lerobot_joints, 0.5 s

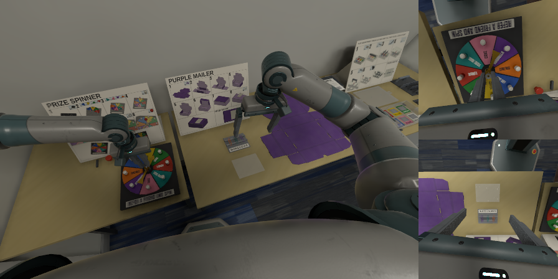R joints 53 46 -49 130 -103 115 -107, 463 -243 1019, 0 0 -100, 0 100 0, 128. L joints 81 46 -112 123 69 -71 87, 465 221 876, 0 0 -100, -9 100 0, 17. Torso joints 805. Base. Camera 126 -12 1518, 55 -9 -83, -17 -99 0
{"right_j1.pos": 52.8, "right_j2.pos": 45.6, "right_j3.pos": -49.4, "right_j4.pos": 130.2, "right_j5.pos": -102.9, "right_j6.pos": 114.7, "right_j7.pos": -107.4, "right_grip.pos": 100, "left_j1.pos": 81.2, "left_j2.pos": 45.9, "left_j3.pos": -111.5, "left_j4.pos": 122.6, "left_j5.pos": 68.6, "left_j6.pos": -70.6, "left_j7.pos": 86.9, "left_grip.pos": 13, "t1.pos": 805.1, "forward.pos": 0.0, "left.pos": 0.0, "turn_left.pos": 0.0}

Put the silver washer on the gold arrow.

{"right_j1.pos": 52.8, "right_j2.pos": 45.6, "right_j3.pos": -49.4, "right_j4.pos": 130.2, "right_j5.pos": -102.9, "right_j6.pos": 114.7, "right_j7.pos": -107.4, "right_grip.pos": 100, "left_j1.pos": 79.1, "left_j2.pos": 45.6, "left_j3.pos": -112.0, "left_j4.pos": 121.5, "left_j5.pos": 66.2, "left_j6.pos": -69.4, "left_j7.pos": 87.1, "left_grip.pos": 0, "t1.pos": 805.1, "forward.pos": 0.0, "left.pos": 0.1, "turn_left.pos": 0.0}
